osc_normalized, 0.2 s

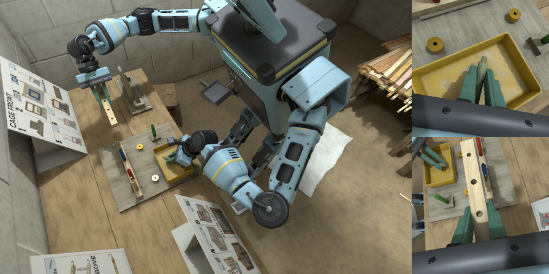R 585 -199 203, 0 65 -76, 100 0 -1, 21. L 448 42 42, 51 -40 -76, -61 -79 1, 13. Base. Camera 582 553 886, -29 -51 -81, -88 48 1

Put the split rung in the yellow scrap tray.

[0.000, 0.000, 0.000, 0.000, 0.000, 0.000, 1.00, 0.015, -0.011, -0.055, 0.002, 0.003, 0.000, 0.48, 0.000, 0.000, 0.000]
